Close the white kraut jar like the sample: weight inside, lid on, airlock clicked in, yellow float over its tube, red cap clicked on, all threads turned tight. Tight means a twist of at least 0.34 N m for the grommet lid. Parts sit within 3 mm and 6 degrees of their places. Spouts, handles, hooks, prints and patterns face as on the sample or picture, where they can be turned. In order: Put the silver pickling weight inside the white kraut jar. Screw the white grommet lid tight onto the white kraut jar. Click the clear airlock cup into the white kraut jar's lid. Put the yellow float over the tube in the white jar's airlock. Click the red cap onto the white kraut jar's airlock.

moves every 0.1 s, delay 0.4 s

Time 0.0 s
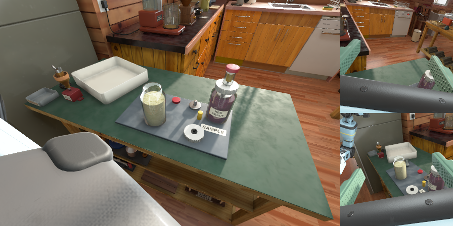C545 R561510267434507574574490567110e613575195 L453496361578508562562505422110e379560312

hold
R500497500e501496497 L500497500
R500491499e503487493 L499491499e502493502
R499483499e503478491 L499483498e502486502
R499476499501500500500e503471491 L499476499e501479502
R500472499e503468493 L499472499501500500500e500474501
R500476500e501473494 L500476500e500478500
R500479500e499475494 L500478500e500480500
R500479500e499475494 L500478500500500499500e500479500
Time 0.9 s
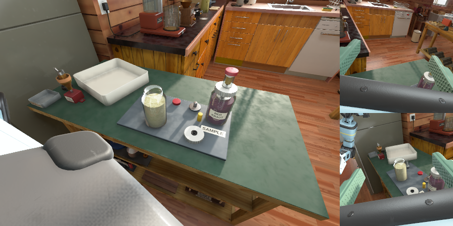C545 R562509268434507574574489567110e615575194 L454495361578508562562505422110e381561313

R500479500e499476494 L500480500e500480499
R500481500e498476493 L500481500e500481499
R501485501e497479491 L500485501e501483499
R502492502499500500500e496484489 L501492502499500501500e503489499
Re498493492 L502500503
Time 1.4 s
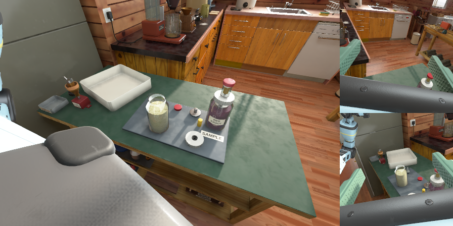C545 R564508270433506574574489567110e618572193 L456493364578506562562505422110e383560316

R501501501
hold
hold
hold
B500501502
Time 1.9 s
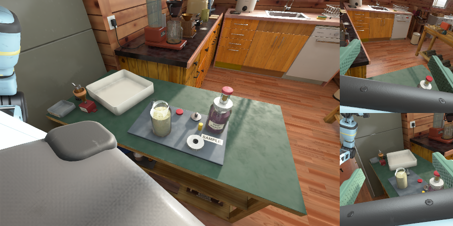C545 R567513274433507574574490567110e619572191 L459498368578508562562505422110e386563319

R500500500 B500503512
L500500500 B500506526
B500509542
B501512554
B501515564
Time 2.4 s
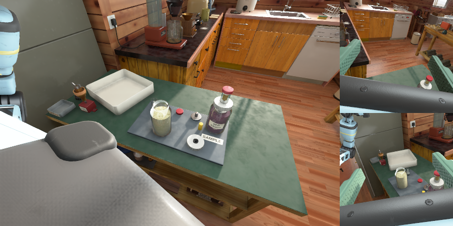C545 R567512274433507574574489567110e619572191 L459498368578508562562505422110e386563319

B500516570
B500517572
B500516570
B500514564
B500512556
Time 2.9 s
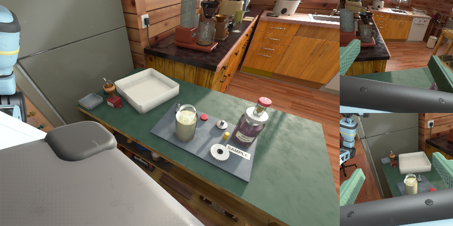C545 R567512274433507574574490567110e619572187 L459498368578508562562505422110e389563321

B500510543
B500507529
B500503513
hold
hold
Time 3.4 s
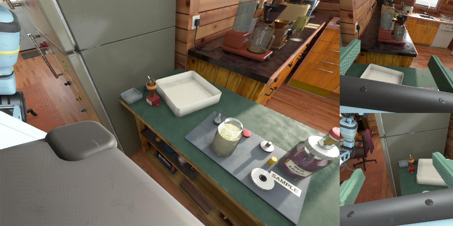C545 R567512274433507574574489567110e619572189 L459498368578508562562505422110e389563320

hold
hold
hold
hold
hold
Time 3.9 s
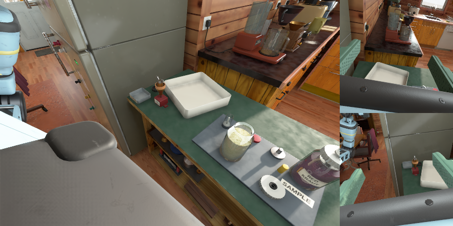C545 R567512274434507574574489567110e619572192 L459498368578508562562505422110e386563319

R503507504495502501460
R506516510489505502460
R511529517481510504460
R515539523475514505460
R518546526472517506469
R519548527472520506500
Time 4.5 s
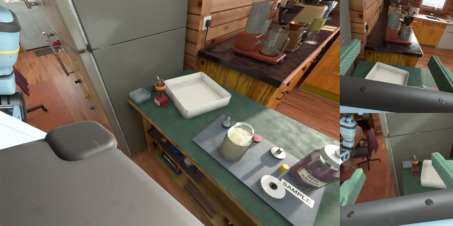C545 R567513274434508575574492566100e619571191 L459498368578508562562505422110e386563319

R520548526473522506500
R520548525475523505500
R521549524477524504500
R521549524479525503500
R521549524481526502500
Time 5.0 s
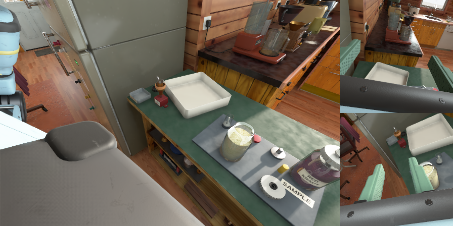C545 R575534287453538580588524541040e621565189 L459498368578508562562505422110e386563319

R520549523483526500500
R520548522485526499500
R521548522486526498500
R521548522487526496500
R521548521489525495500
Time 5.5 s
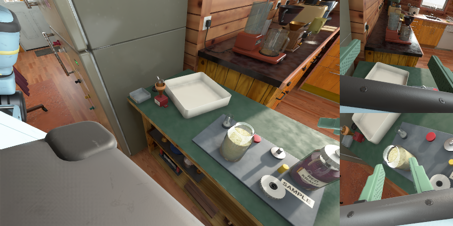C545 R586561300484567572591538485040e620563199 L459498368578508562562505422110e386563319

R520548520491525494500
R520548519491525493500
R520547520492524492500
R520546520494523492500
R518542517495521492500
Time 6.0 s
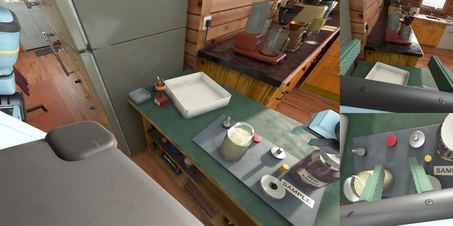C545 R598587312517583552574524437040e614567215 L459498368578508562562505422110e386563319

R516538514496518492500e474498530
R511527511497512493500e480494523
R507515507499507496500e488494515
R503508503500504498500
hold
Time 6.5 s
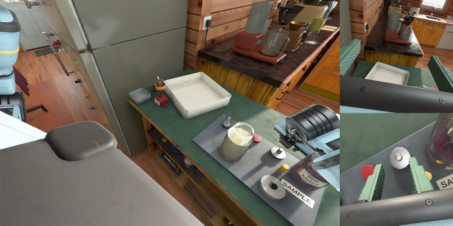C545 R609611322547584526541506409040e600572233 L459498368578508562562505422110e386563319

hold
hold
R501505500500500501494
R502510500
R503516500
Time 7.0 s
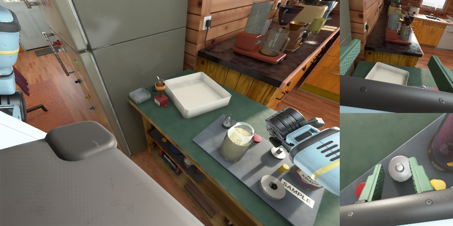C545 R612620326556581517528501404040e594570240 L459498368578508562562505422110e386563319

R504518500500499500500
R504515501
R503509501
R501505501
R500502500
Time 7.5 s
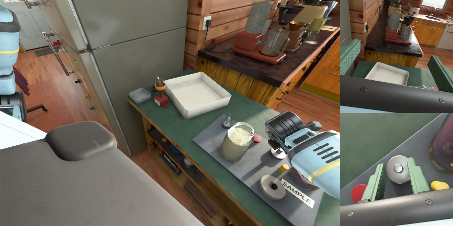C545 R613625325555582517528501404034e593571240 L459498368578508562562505422110e386563319

R500500500
hold
R500500500500500500466
hold
hold
hold
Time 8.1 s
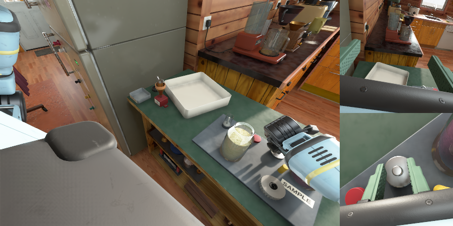C545 R614628326555582517529501404034e592573240 L459498368578508562562505422110e386563319

hold
hold
R499491500499499500500
R498480500499496500500
R492465501499491500500
R483455500499487500500
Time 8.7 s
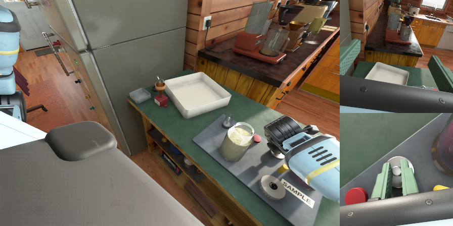C545 R614628326555582517529501404015e592573240 L459498368578508562562505422110e386563319

R473451500499485501500
R467454499499485501500
R463455499500484501500
R462455499500484501500
R461456498501483500500
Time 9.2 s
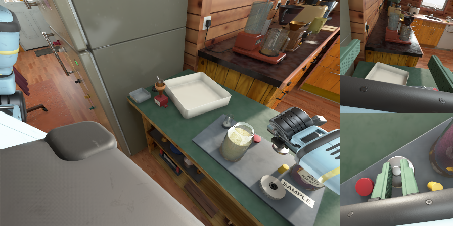C545 R611615326553582523540499409015e597568238 L459498368578508562562505422110e386563319

R461461498501483500500
R461472499501483500500
R465485500501485500500
R473496500500488500500
R483500500500493500500
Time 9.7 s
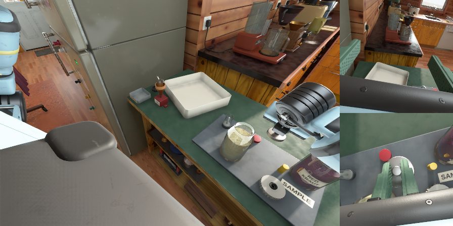C545 R591591325543582537566500425015e602559236 L459498368578508562562505422110e386563319

R492502500500497500500
hold
hold
hold
R492499503
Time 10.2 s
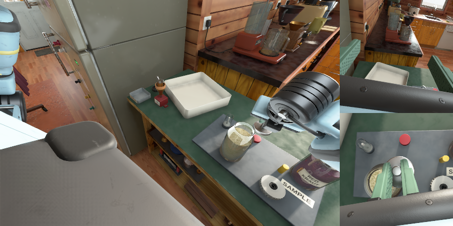C545 R576584325533582547582500442015e601556237 L459498368578508562562505422110e386563319

R484500506
R476501508501500499500
R476503508
R483506505
R494510502
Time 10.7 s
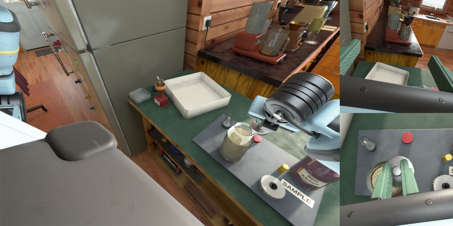C545 R573584326532582547582501443015e600556238 L459498368578508562562505422110e386563319

R499515500
R500519499
R500519500
R500519500
R500517500
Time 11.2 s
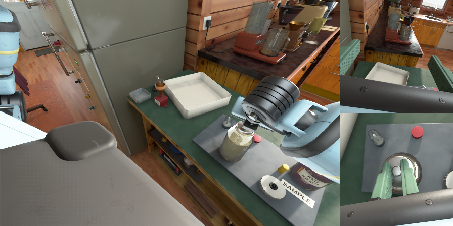C545 R565588328533581548582500443015e594558243 L459498368578508562562505422110e386563319

R500514499
hold
R500502500
R500502500
hold
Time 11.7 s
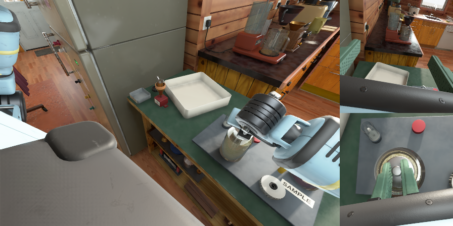C545 R565598328533581548582500443015e594563242 L459498368578508562562505422110e386563319

R500502500500500500510
R500501500500500500505
R500500500
hold
R500498500
R500491500
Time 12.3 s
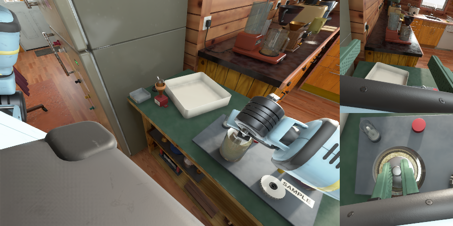C545 R565599328533581548582501443020e594564242 L459498368578508562562505422110e386563319

R500484500
R499482499e502487502
R499486499
R500491499
R500497500
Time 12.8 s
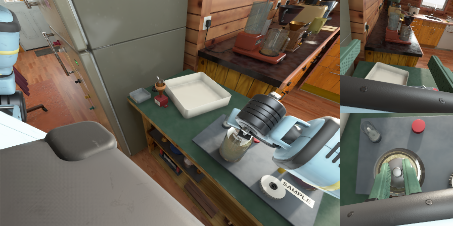C545 R565596328533581548582501443020e594563242 L459498368578508562562505422110e386563319

hold
hold
R498496492496497501540 L506506499500501500500
R497492483492492501540 L513513498499502501500
R501493469486485501540 L523523497498503501500
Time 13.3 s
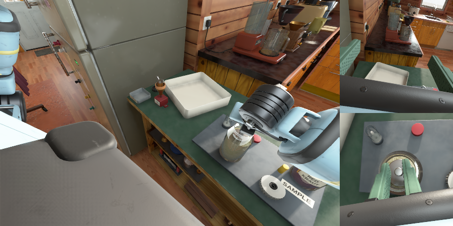C545 R564591328533581548582500443020e595559243 L459498368578508562562505422110e386563319

R506500459481479502540 L531531495498505502500
R515514456479474502540 L536537494498506502500
R523528459479471501529 L538539493498506502500
R527538466481471501500 L537540493498505502500
R528542473483472502500 L536540493498505502500
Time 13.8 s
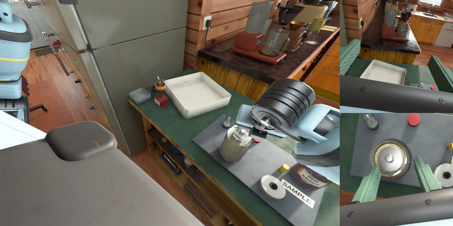C545 R564589318525588540590494458061e599557240 L466505367580510559559504419110e387566319

R528545478486473502500 L536541493498506502500
R528546480488473503500 L536542492498506502500
R526543483489475503500 L535541491498506502500
R523538485491477503500 L535542490498506502500
R516527489494483502500 L534542490498506502500
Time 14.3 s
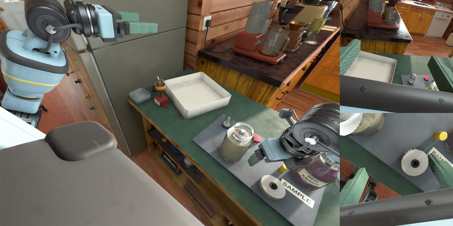C545 R577606300508598516599490511098e609560226 L486526363585514550550504414110e389574317

R510517493497490501500 L532542488499506502500
R504507497499495500500 L531542486499505502500
L530543484499505501500
R500500500500500500500 L529543483499505501500
R500500500 L528543482499505502500
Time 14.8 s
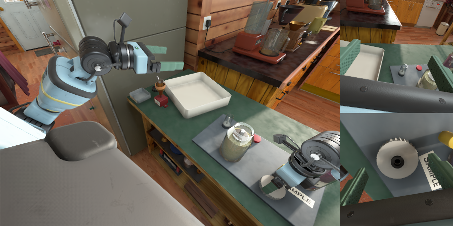C545 R588625292500600502587499549098e612567218 L504548357590519540540502408110e393581317

L527543480499505502500
L527544479499505501500
L526543478499504501500
L525544477499504501500
L525543478499505501500e513518485
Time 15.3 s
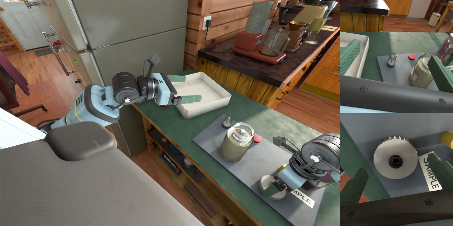C545 R589626292500600501586500551098e612567217 L520571348593522531531502405110e403594314

L525543478499505501500e513516486
L524543478500504501500e514516486
L523543477500505501500
L522539479499505501500
L519534482499504501500
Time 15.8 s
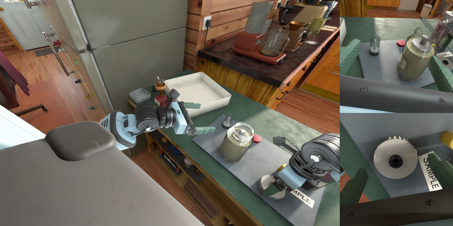C545 R589626292500600501586500551098e612567218 L535594336595523522523500403110e412607306

L513524488
L508515492500501500500
L503507496500501500500
hold
hold
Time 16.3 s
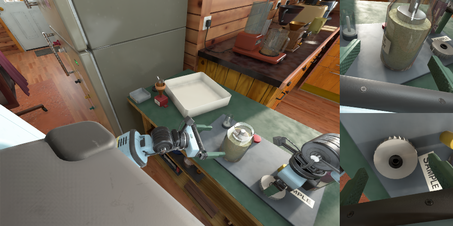C545 R589626292500600501586500551098e612567217 L546614325596525515515500401110e419614299

hold
R500504500
R499509500
R499516500
R499519500
R500516500
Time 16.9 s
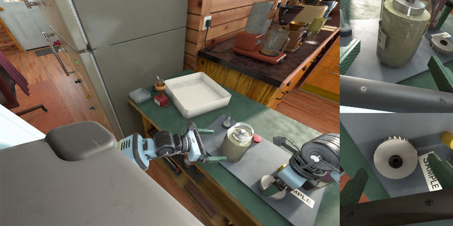C545 R589626292500600501586500551098e612567218 L547617324596525514514500401110e420615298

R500509500
R500504500
hold
hold
R500500500500500500460
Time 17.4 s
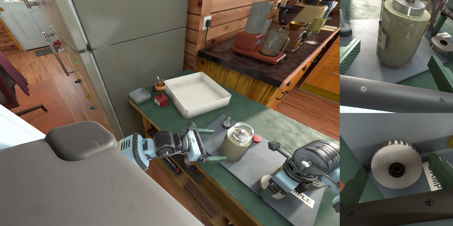C545 R589634292500600501586500551098e611571218 L547617324596525514514500401110e420615298

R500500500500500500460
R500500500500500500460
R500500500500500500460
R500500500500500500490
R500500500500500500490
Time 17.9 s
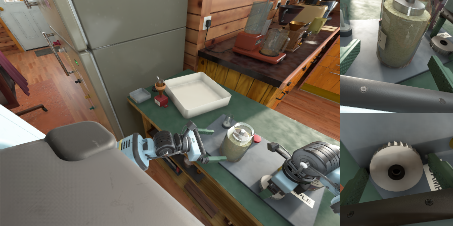C545 R589635292500600501586500551089e611571218 L547617324596525514514500401110e420615298

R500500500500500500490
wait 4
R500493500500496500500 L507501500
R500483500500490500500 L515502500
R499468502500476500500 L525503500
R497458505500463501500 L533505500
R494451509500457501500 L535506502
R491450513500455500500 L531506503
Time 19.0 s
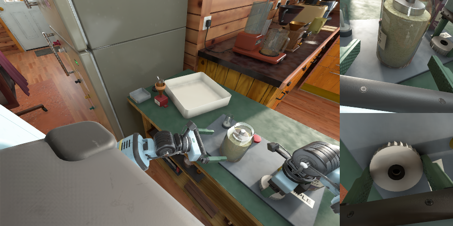C545 R589634292500600501585500553076e611571218 L548617324596525514514500401110e421616298

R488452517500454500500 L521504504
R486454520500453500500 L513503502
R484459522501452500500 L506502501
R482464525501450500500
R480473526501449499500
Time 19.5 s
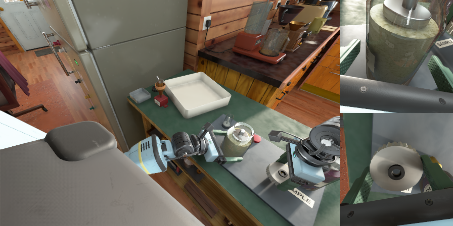C545 R586612295499600501535499594076e612559222 L564619324596525514514500401110e437619298

R480480528501450499500
R478488529501450499500
R477494530501451499500
R478500529500455499500
R480504527500461498500
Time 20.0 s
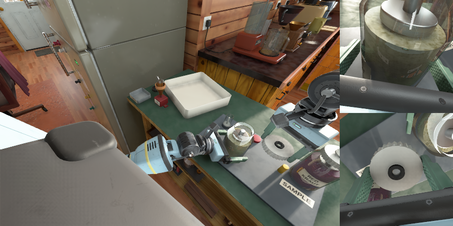C545 R577591307498600501448498585076e605547235 L568620325596525514514500401110e441619298

R485505520501471499500
R491504512501482499500
R496502505500492500500
R499501501500498500500
R500500500
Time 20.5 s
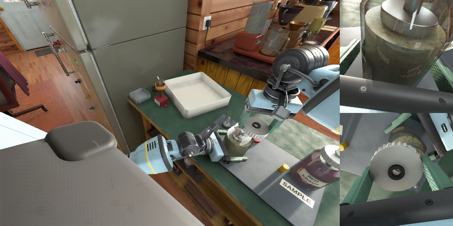C545 R566589323499600500401499517076e589543249 L568620325596525514514500401110e441619298

R500500500500500500500
hold
L500500500500500500460
L500500500500500500460
L500500500500500500460
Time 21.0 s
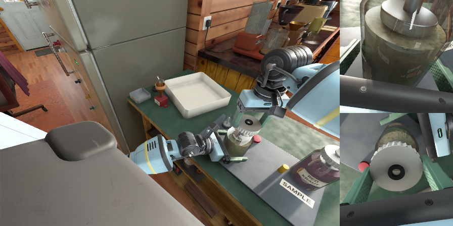C545 R563590326500600501400500501076e585543252 L568620325596525514514500401110e441619298

L500500500500500500460
L500500500500500500490
L500500500500500500490
L500500500500500500490
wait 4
R500504500
R500508500500500501500
R499511500
R500510500
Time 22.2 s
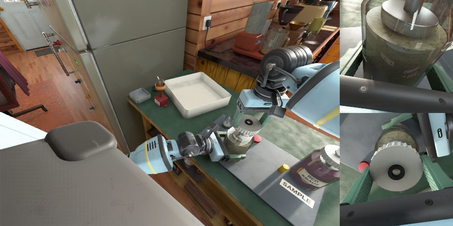C545 R563590326500600501400500501076e585543252 L568620325596525514514500401091e441619298

R500510499
R500509499500502500500
R500505500500513500500
R500502500500527500500
R500502500500540501500
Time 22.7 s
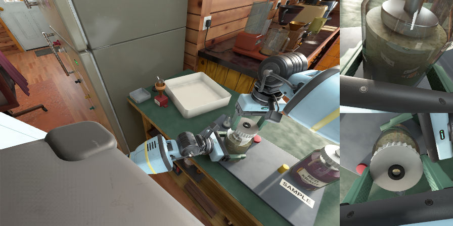C545 R563594326499600501400499501076e585545252 L568620325596525514514500401091e441619298

R500502500500549501500
R500502500500554501500
R500502500500555501500
R500502500500555501500 L500500500
R500502500500554501500
